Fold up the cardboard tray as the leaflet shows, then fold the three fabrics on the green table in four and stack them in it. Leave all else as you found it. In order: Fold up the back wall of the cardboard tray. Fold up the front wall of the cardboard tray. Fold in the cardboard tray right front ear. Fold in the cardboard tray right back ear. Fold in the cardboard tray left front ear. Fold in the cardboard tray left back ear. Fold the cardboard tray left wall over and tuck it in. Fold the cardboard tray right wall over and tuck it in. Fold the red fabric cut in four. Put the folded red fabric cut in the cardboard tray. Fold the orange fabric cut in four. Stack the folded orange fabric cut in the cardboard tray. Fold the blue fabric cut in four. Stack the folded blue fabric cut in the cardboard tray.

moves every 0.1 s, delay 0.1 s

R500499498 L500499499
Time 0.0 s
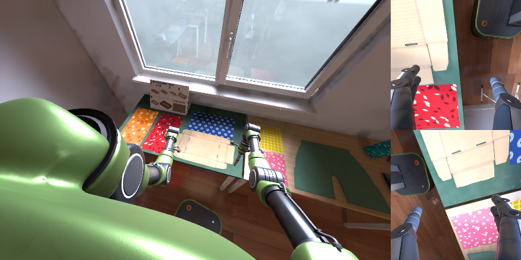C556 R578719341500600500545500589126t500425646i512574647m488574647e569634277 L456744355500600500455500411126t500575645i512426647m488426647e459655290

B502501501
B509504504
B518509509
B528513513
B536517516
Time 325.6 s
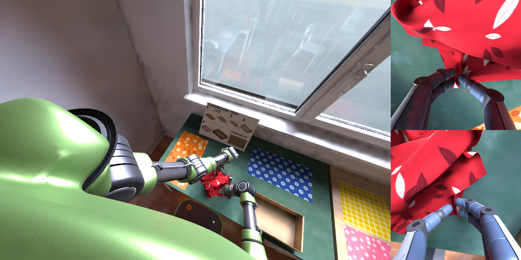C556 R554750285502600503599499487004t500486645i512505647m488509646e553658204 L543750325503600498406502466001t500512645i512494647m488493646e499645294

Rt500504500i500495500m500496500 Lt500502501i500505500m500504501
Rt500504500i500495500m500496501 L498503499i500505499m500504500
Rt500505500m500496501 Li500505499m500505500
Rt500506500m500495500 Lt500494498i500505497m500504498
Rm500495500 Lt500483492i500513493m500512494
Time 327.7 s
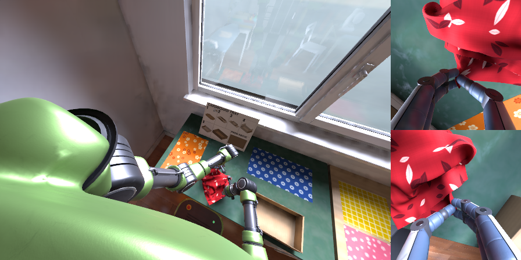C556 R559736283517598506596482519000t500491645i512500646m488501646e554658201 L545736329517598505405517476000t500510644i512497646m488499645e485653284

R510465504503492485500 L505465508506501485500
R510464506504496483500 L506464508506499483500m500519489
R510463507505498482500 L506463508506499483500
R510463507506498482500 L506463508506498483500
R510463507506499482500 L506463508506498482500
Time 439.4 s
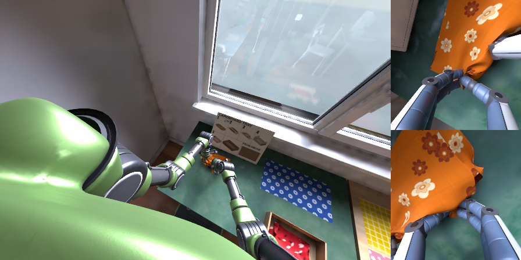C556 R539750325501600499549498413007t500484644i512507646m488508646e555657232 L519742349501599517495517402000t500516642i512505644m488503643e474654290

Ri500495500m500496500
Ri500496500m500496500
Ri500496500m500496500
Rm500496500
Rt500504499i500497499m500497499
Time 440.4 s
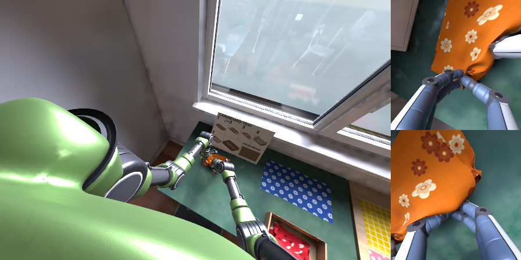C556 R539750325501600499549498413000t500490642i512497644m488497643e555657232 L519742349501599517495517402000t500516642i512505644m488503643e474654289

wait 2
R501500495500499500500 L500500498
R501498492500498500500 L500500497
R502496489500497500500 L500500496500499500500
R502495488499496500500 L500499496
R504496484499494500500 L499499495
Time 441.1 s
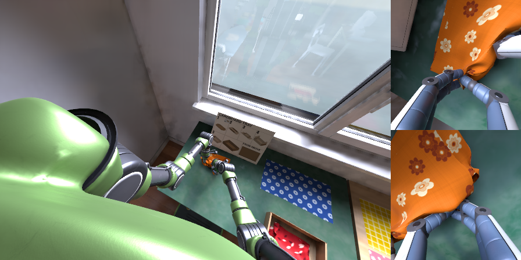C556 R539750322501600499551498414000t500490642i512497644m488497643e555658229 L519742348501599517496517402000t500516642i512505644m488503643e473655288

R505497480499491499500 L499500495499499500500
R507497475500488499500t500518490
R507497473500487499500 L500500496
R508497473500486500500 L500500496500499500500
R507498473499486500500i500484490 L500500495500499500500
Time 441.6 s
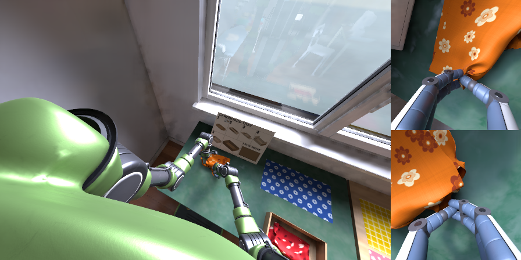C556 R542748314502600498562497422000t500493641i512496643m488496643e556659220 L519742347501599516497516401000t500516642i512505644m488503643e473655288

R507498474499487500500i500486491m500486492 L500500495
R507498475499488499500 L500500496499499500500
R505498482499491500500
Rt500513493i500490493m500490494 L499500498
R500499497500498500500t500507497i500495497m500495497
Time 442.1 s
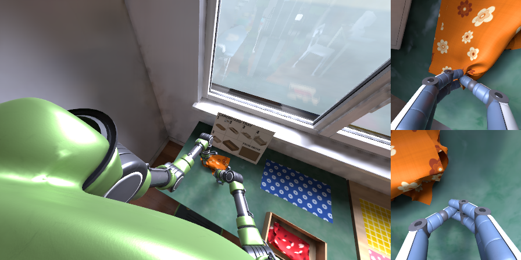C556 R545748304503600498575496434000t500493641i512496643m488496643e556659214 L519742345501599515498515401000t500516642i512505644m488503643e473655288

Rt500501499i500500499m500500499
Rt500495502i500504502m500504502
Rt500493502i500506502m500506502
Rt500493503i500507503m500507503 L500499499
R500500499t500490503i500514503m500514503
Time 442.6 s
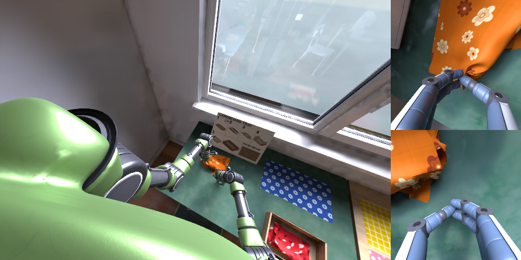C556 R545748304503600498576496435000t500488643i512501645m488501645e556659213 L519743345501599515498515401000t500516642i512505644m488503643e473655287

Rt500488502i500521502m500521502
Rt500489501i500521500m500521501
hold
Rt500497500i500507499
Rm500502499
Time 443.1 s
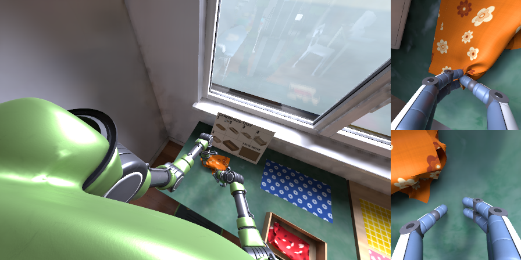C556 R545748304503600498575496435034t500474645i512524647m488525647e556659213 L519742345501599515498515401000t500516642i512505644m488503643e473655287

hold
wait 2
R493499503500507500500 L499499502501500500500
R485499507501514500500 L499498505
R479500510501519501500 L498498508502501500500
R478500512501520501500 L498498508
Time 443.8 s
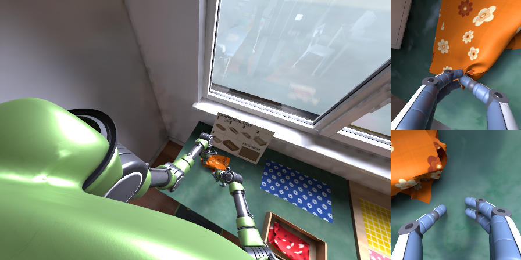C556 R542748305503600498569496428034t500474645i512525646m488524646e556659214 L519742346501599516498516401000t500516642i512505644m488503643e473655288

R481501515501517501500 L498498508502502500500
R485501518501513500500 L499497508
R489502519501510500500 L499497508502502500500
R491503519501509500500 L499497508
R496502519 L499498505
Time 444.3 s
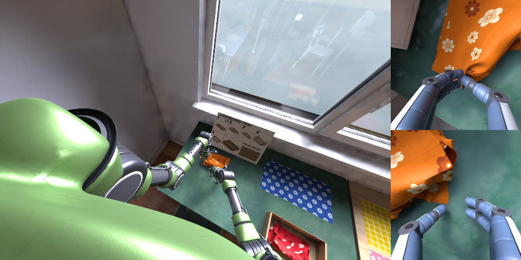C556 R535749313501600498551498414034t500474645i512525646m488524646e555659220 L518741350501598518495518402000t500516642i512505644m488503643e473654289

R500501517
R504499517
R506499517
R506499517
R506499517
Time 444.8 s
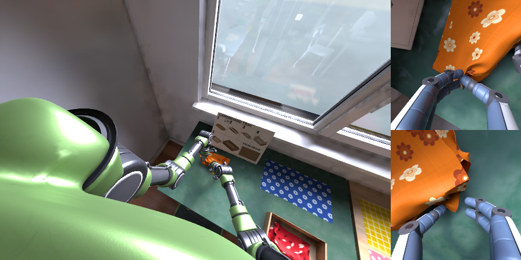C556 R536749320501600498549498413034t500474645i512525646m488524646e555658228 L518741351501598519495519402000t500516642i512505644m488503643e474654290

R506499517
R506500516
R504502512500500500500
R502504506
R501505501
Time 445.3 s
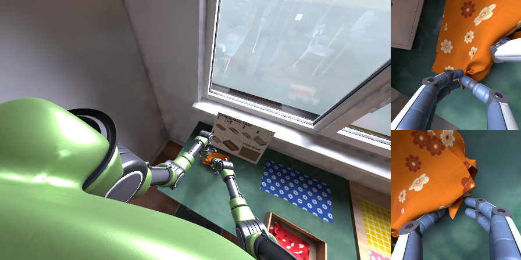C556 R538749327501600498549498413034t500474645i512525646m488524646e554657234 L518741351501598519495519402000t500516642i512505644m488503643e474654290

R500505499
hold
hold
Rt500502500i500497500m500498500
Rt500505499i500495499m500495499
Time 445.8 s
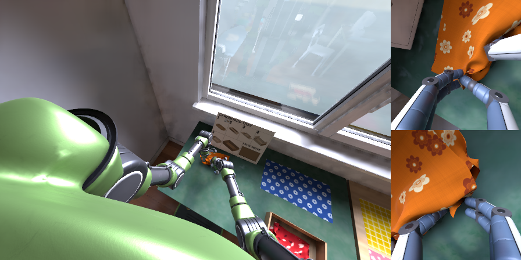C556 R538750328501600499549499413032t500475644i512525646m488524646e554657235 L518741351501598519495519402000t500516642i512505644m488503643e474654290

R501504497
hold
Rt500501501m500499500
Rt500499501
Ri500500501m500501501
Ri500501501
R502501498499499500500t500498502m500501501
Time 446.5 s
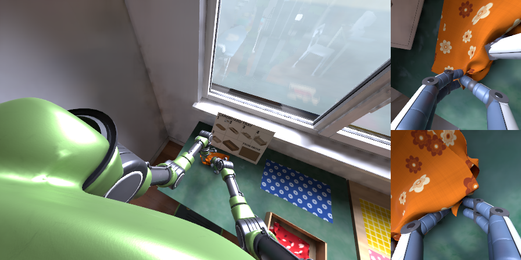C556 R538750328501600499549499413024t500479644i512520646m488520646e554657235 L518741351501598519495519402000t500516642i512505644m488503643e474654290

R503498499499497500500
R506495502499495499500
R507493505498494499500
R507493507m500499500
R504495505499497499500
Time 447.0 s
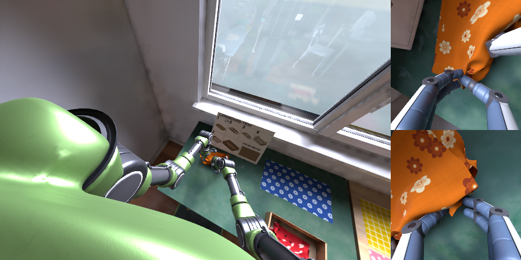C556 R540748329502600497554497416026t500477646i512521646m488521647e555656237 L518741351501598519495519402000t500516642i512505644m488503643e474654290

Rt500501500i500499500
hold
R500499499500500500500
hold
Rt500503499i500498499m500498499
Rt500512495i500491497m500491497
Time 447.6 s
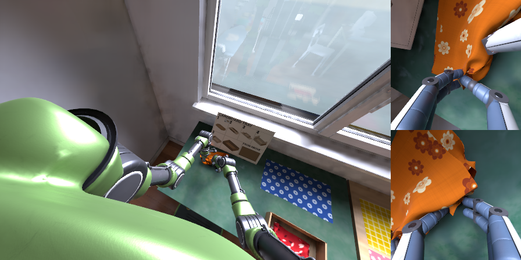C556 R541748329502600497555496416024t500479645i512520646m488520646e555656237 L518741351501598519495519402000t500516642i512505644m488503643e474654290

Rt500522490i500483494m500483494
Rt500527486i500478491m500478491
Rt500520490i500482493m500482493
Ri500487495m500488495
Rt500511495i500486495m500490497
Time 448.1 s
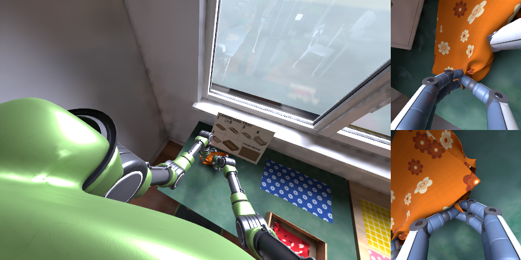C556 R541748329502600497555496416000t500498637i512507642m488503641e555656237 L518741351501598519495519402000t500516642i512505644m488503643e474654290

hold
Rt500512494i500486494m500490496
Rt500513493i500485493m500489495
Rt500514493i500484493
hold
Rm500489494
R499500496t500512493i500485493m500490495 Lt500480490i500514490m500514492
R497500489500499500500t500501499i500496497m500500499 Lt500489496i500500497m500500498
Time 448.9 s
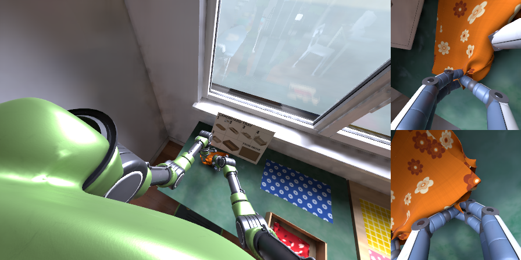C556 R541748329502600497555496416000t500499639i512506644m488502642e555656237 L518741351501598519495519402000t500516642i512505644m488503643e474654290

R495501481t500484505i500511501m500515503 Lt500503501i500485501m500482502
R494501476500498500500t500476506i500518502m500521504 Lt500510503i500471503m500477503
R494501475500498500500t500474507i500519503m500519504 Lt500514504i500473503m500473503
R494501475500498500500t500485503i500512502 Lt500510503m500483502
R497498476500497500500t500495501i500505501 Lt500504501i500492500m500492501
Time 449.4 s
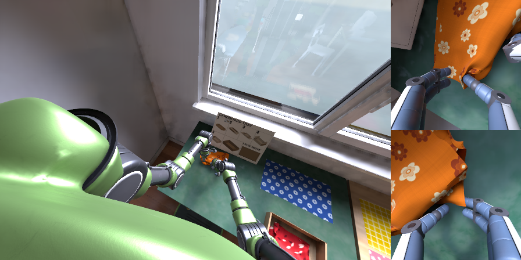C556 R539749321502600497557496418032t500474646i512524647m488522647e555658229 L518741351501598519495519402031t500526645i512477647m488477646e474654290

R506492477500493500500 Li500498500
R515485478499490500500t500501500
R521481478499488499500 Lt500499500
R523480479499487499500 L500496499501499500500
R523480479499487499500 L499489498503496500500
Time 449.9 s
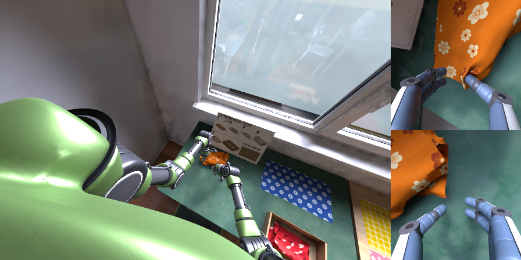C556 R545742311503600497568495427033t500474646i512525647m488524647e556659218 L518741351501598519496519402033t500525646i512475647m488475647e473654290

R525481483499488499500 L498481497505492500500
R530484491499489500500 L497477497507490500500
R535488499499490500500 L497475497507489500500
R539490505500491500500 L497475497507489501500
R540491507500491499500 L501478497505488500500
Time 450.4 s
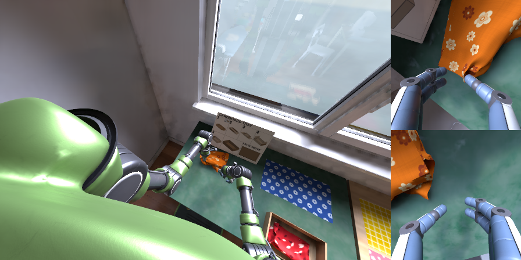C556 R557737309504600497578495438033t500474646i512525647m488524647e556659217 L517732351498596527508527404033t500525646i512475647m488475647e469657283

R541491507500491499500 L507486496501485499500
R541490508500491499500 L513493495498482498500
R540490507499491500500 L517497494495480497500
R540490507499491500500 L518499494494479497500
R540491507499491500500 L519499494493479497500
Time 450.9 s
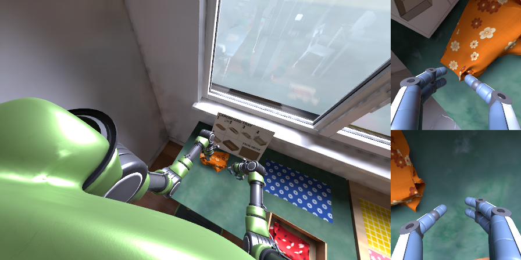C556 R576733312504600497586495450033t500474646i512525647m488524647e559658224 L523729349493597522536524410033t500525646i512475647m488475647e470656282

R536491506500492499500 L518499494493479497500
R523494504 L518499494493480496500
L518499494494480496500
L518499493494480496500
R500499499500500500500 L519501493494479496500
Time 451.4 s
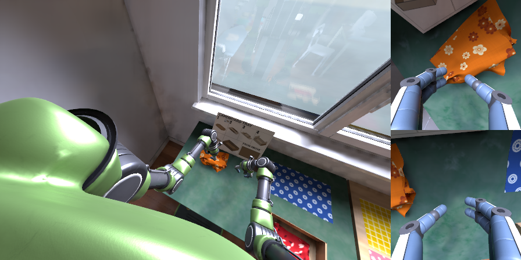C556 R583731314505600498589494455033t500474646i512525647m488524647e562658229 L530729346492599512559514421033t500525646i512475647m488475647e472655285

L524504492495479496500
R500500499 L529508492496480495500
L533511491496480495500
L533512491496480494500
L533512490496480494500
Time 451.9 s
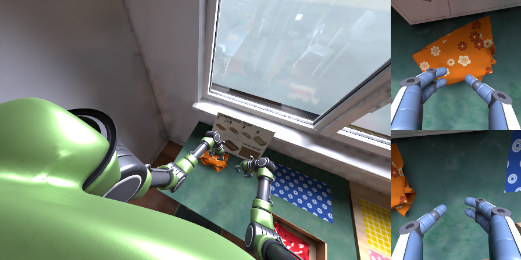C556 R583731314505600498589495455033t500474646i512525647m488524647e562658229 L542732343496600503581505441033t500525646i512475647m488475647e476654287

R499499499 L529509492497483495500
L519506494499489497500
hold
hold
hold
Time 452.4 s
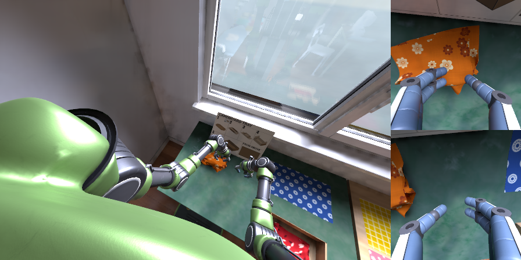C556 R583731314505600498589495455033t500474646i512525647m488524647e562658229 L549735341500600500589500455033t500525646i512475647m488475647e478654288

hold
hold
L496501504500499500500t500507500i500494500m500494500
L492503509500498500500t500513500i500488500m500488500
L489505513500497500500
L487505514500496500500
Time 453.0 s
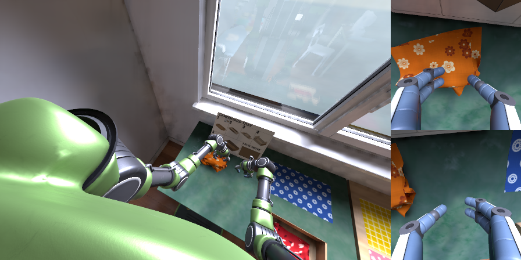C556 R583731314505600498589495455033t500474646i512525647m488524647e562658229 L547736344500600500590500457054t500536646i512465647m488465647e478654289

L487505514500496500500
L488505513500496500500
L488506513500497500500
L488505513500497500500
L488506514500497500500
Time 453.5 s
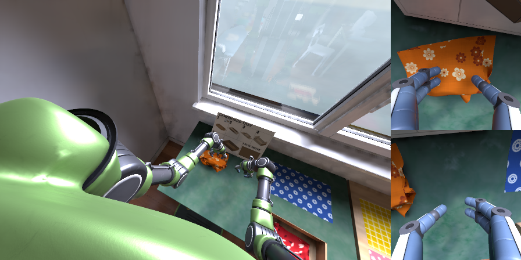C556 R583731314505600498589495455033t500474646i512525647m488524647e562658229 L543739349500600500592500461057t500538646i512464647m488464647e477653291

L488505514500496500500
L488505514500496500500
L488506513
L492509508501498500500
L495512504
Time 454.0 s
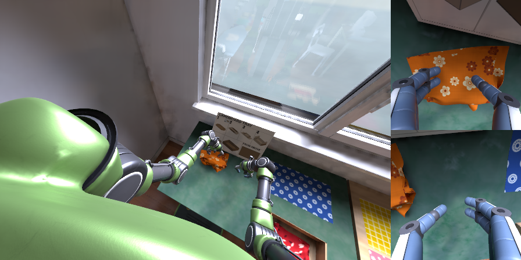C556 R583731313505600498589495455033t500474646i512525647m488524647e562658229 L538742355500600500594500466057t500538646i512464647m488464647e477652295

L498514500
L499514500
L499510499
hold
hold
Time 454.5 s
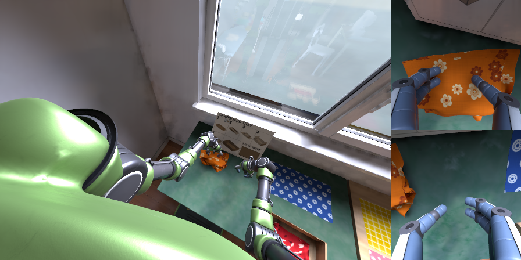C556 R583731313505600498589495455033t500474646i512525647m488524647e562658229 L538747355500600500594500466057t500538646i512464647m488464647e478651297

hold
L501504500
L502509502
L502511502
L500509501
L499506499
